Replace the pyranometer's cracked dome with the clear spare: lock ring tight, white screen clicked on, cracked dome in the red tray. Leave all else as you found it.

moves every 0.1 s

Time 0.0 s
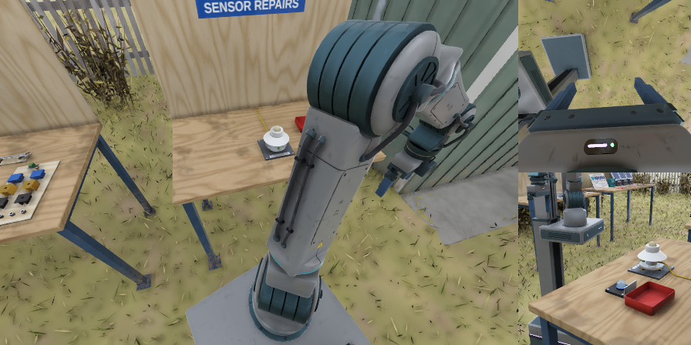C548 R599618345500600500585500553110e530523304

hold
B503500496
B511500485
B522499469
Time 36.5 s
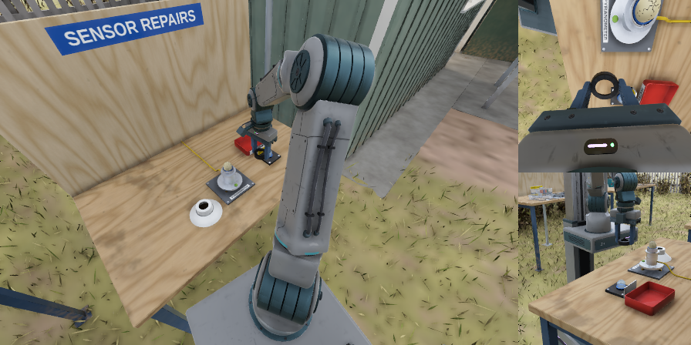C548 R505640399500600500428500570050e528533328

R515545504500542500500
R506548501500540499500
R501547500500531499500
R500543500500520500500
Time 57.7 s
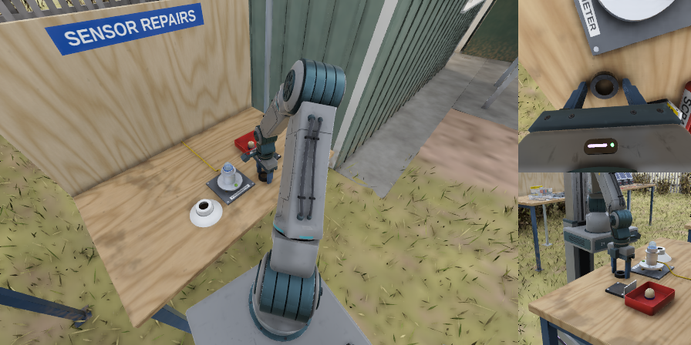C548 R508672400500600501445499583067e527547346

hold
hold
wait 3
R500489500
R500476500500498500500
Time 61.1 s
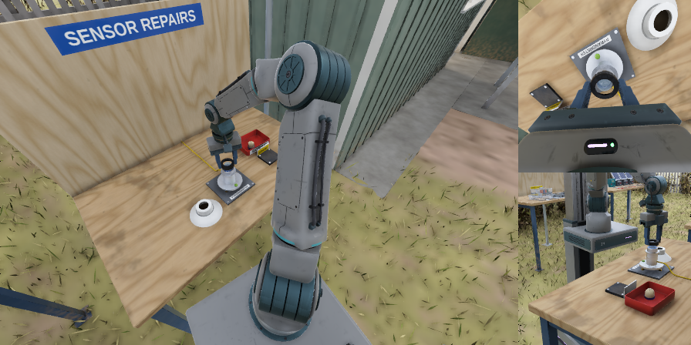C548 R472643389500600501408500462050e523538335

R500514500
R501512500
R500510500
R500507500
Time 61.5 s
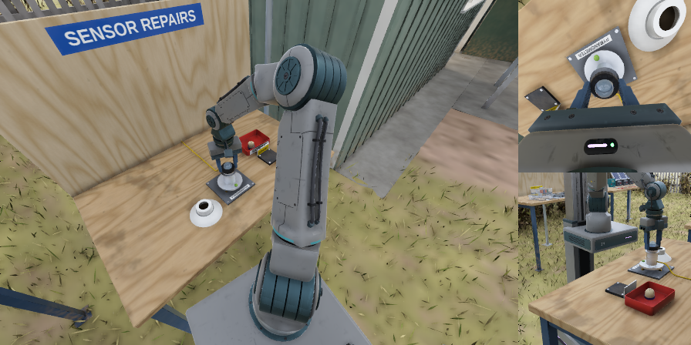C548 R472648389500600501408500462050e523539337

hold
hold
R500503500499514500500
R500503500499529500500
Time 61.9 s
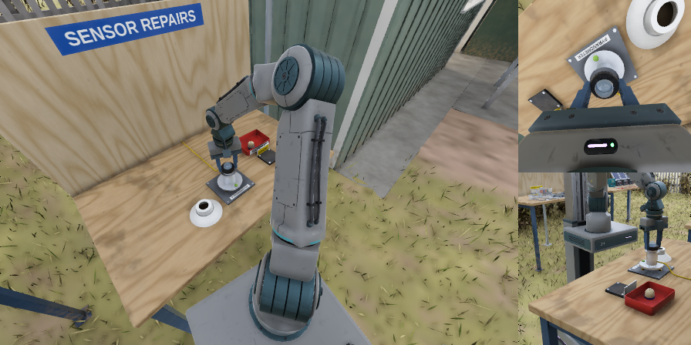C548 R472648390500600501404500473050e522539338

R500503500499545500500
R500503500499555500500
R500503500499560500500
R500503500499561500500
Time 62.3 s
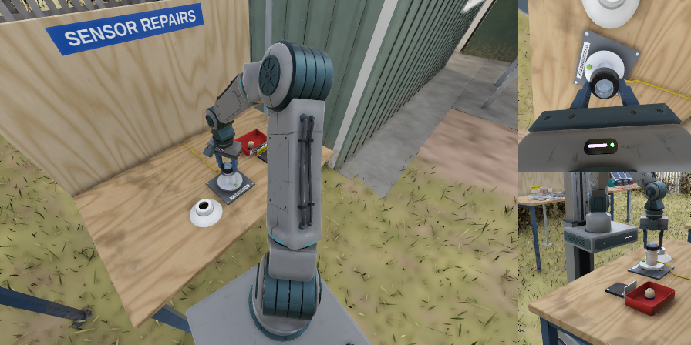C548 R472648390500600501410499544050e516537335

R500503500499562500500
R500503500499562500500
R500503500499562500500
R500503500499561500500
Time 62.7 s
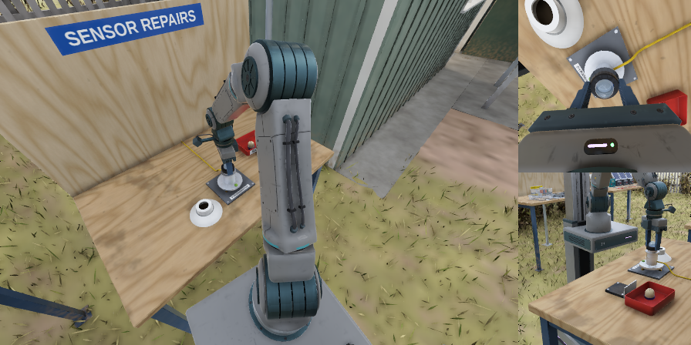C548 R472648390500600501463499593050e509535331

R500503500499561500500
R500504500499561500500
R500504500499562500500
R500504500499562500500
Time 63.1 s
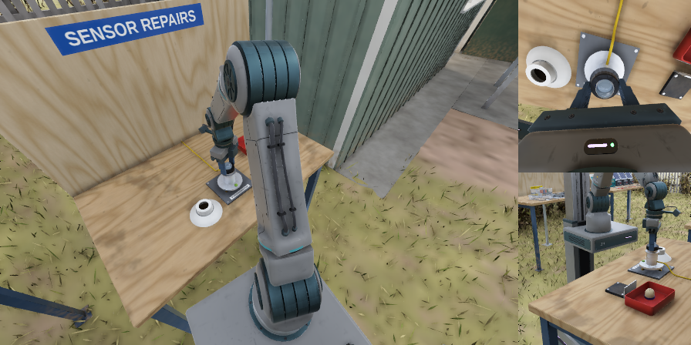C548 R472648390500600502544499590050e503534329

R500504500499562500500
R500504500499561501500
R500504500499561501500
R500504500499562501500
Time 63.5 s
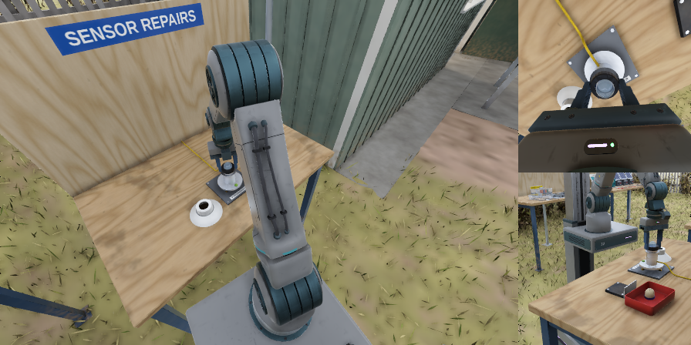C548 R472648390501600501598499517050e497534326

R500504500499562501500
R500504500499562501500
R500504500500561501500e489502497
R501504500500561501500
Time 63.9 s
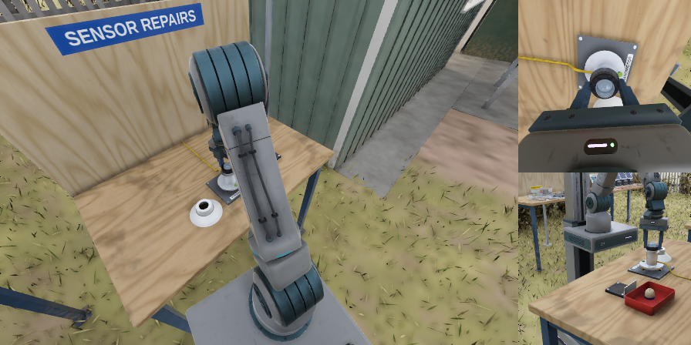C548 R472648390501600500579500439050e491534324

R501504500500562501500
R501504500500562500500
R501504500500562500500
R501504500500561500500
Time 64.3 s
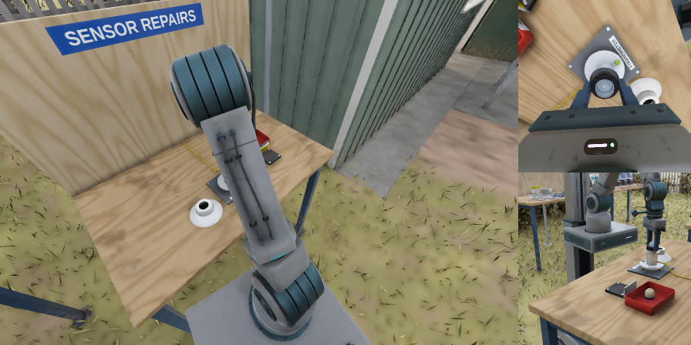C548 R472648390500600500517500401050e486535322

R501504500500562500500
R501504500500562500500
R501504500500562500500
R501504500500560500500
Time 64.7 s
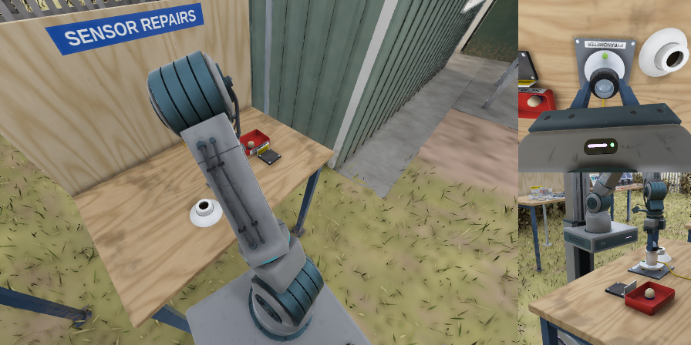C548 R472648390500600501430500428050e479537319

R501504500500552500500
R501504500500541500500
R501504500500524500500
hold
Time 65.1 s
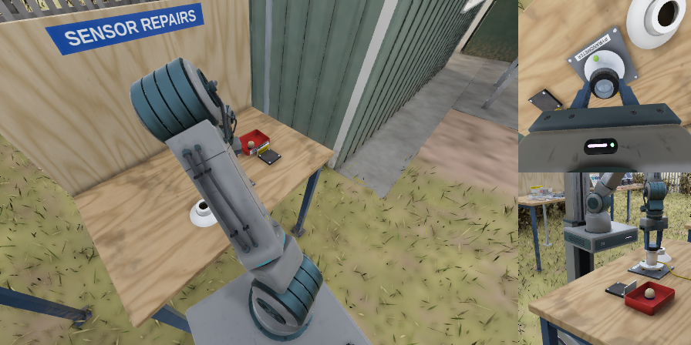C548 R472648390500600501405500468050e474538318

hold
R501504500500501500500
hold
hold
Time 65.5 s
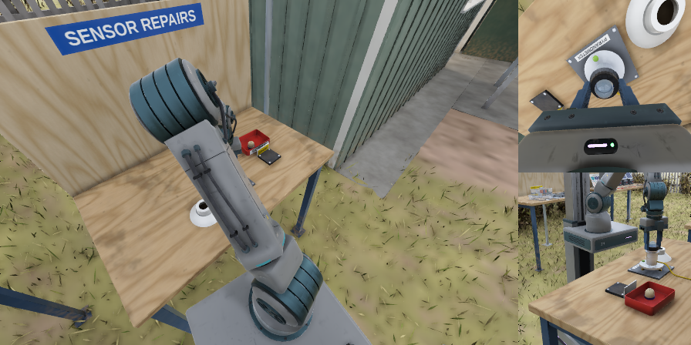C548 R472648390500600501405500469050e473538317

R501504500499500500512
hold
R500503501500500500500
hold
